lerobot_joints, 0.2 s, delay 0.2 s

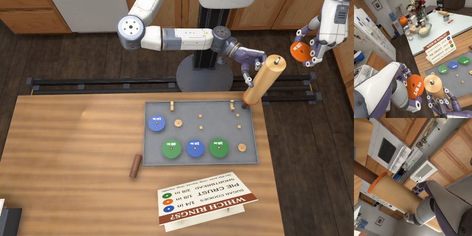R joints 80 32 -98 124 -20 -49 9, 545 60 212, 99 13 0, -13 99 1, 53, tips 15 13 124, 24 81 125, 6 81 125, -10 42 56, -22 42 51. L joints 130 39 -98 101 93 -77 72, 548 112 378, 1 -19 -98, -100 -8 0, 40, tips 15 -9 118, 15 -83 118, 6 -45 63, -11 -43 56, -22 -42 51. Torso joints 701. Base. Camera 920 -243 880, -35 1 -94, 3 100 0
{"right_j1.pos": 79.6, "right_j2.pos": 32.1, "right_j3.pos": -97.7, "right_j4.pos": 123.6, "right_j5.pos": -20.4, "right_j6.pos": -48.7, "right_j7.pos": 8.5, "right_grip.pos": 55, "right_thumb_x.pos": 15.1, "right_thumb_y.pos": 13.0, "right_thumb_z.pos": 124.4, "right_index_x.pos": 24.0, "right_index_y.pos": 80.7, "right_index_z.pos": 125.4, "right_middle_x.pos": 6.4, "right_middle_y.pos": 81.2, "right_middle_z.pos": 125.4, "right_ring_x.pos": -10.4, "right_ring_y.pos": 42.4, "right_ring_z.pos": 56.1, "right_little_x.pos": -21.9, "right_little_y.pos": 41.9, "right_little_z.pos": 51.0, "left_j1.pos": 129.9, "left_j2.pos": 39.4, "left_j3.pos": -98.4, "left_j4.pos": 101.3, "left_j5.pos": 93.2, "left_j6.pos": -77.3, "left_j7.pos": 71.6, "left_grip.pos": 42, "left_thumb_x.pos": 14.8, "left_thumb_y.pos": -8.9, "left_thumb_z.pos": 118.1, "left_index_x.pos": 14.5, "left_index_y.pos": -82.8, "left_index_z.pos": 118.1, "left_middle_x.pos": 6.1, "left_middle_y.pos": -44.9, "left_middle_z.pos": 63.0, "left_ring_x.pos": -10.5, "left_ring_y.pos": -43.0, "left_ring_z.pos": 55.7, "left_little_x.pos": -22.0, "left_little_y.pos": -41.8, "left_little_z.pos": 50.6, "t1.pos": 701.2, "forward.pos": 0.0, "left.pos": 0.0, "turn_left.pos": 0.0}

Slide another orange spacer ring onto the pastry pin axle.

{"right_j1.pos": 79.5, "right_j2.pos": 31.9, "right_j3.pos": -97.8, "right_j4.pos": 123.4, "right_j5.pos": -20.3, "right_j6.pos": -48.7, "right_j7.pos": 8.6, "right_grip.pos": 40, "right_thumb_x.pos": 20.9, "right_thumb_y.pos": 54.0, "right_thumb_z.pos": 112.4, "right_index_x.pos": 22.1, "right_index_y.pos": 58.6, "right_index_z.pos": 121.5, "right_middle_x.pos": 5.9, "right_middle_y.pos": 62.0, "right_middle_z.pos": 120.5, "right_ring_x.pos": -10.6, "right_ring_y.pos": 42.6, "right_ring_z.pos": 55.9, "right_little_x.pos": -21.2, "right_little_y.pos": 41.1, "right_little_z.pos": 51.7, "left_j1.pos": 129.7, "left_j2.pos": 29.5, "left_j3.pos": -99.3, "left_j4.pos": 97.9, "left_j5.pos": 91.3, "left_j6.pos": -81.0, "left_j7.pos": 74.8, "left_grip.pos": 26, "left_thumb_x.pos": 16.7, "left_thumb_y.pos": -31.1, "left_thumb_z.pos": 115.3, "left_index_x.pos": 17.4, "left_index_y.pos": -62.8, "left_index_z.pos": 114.3, "left_middle_x.pos": 6.1, "left_middle_y.pos": -44.4, "left_middle_z.pos": 63.2, "left_ring_x.pos": -10.3, "left_ring_y.pos": -42.5, "left_ring_z.pos": 55.9, "left_little_x.pos": -21.3, "left_little_y.pos": -41.0, "left_little_z.pos": 51.2, "t1.pos": 701.1, "forward.pos": 0.0, "left.pos": 0.3, "turn_left.pos": 0.0}
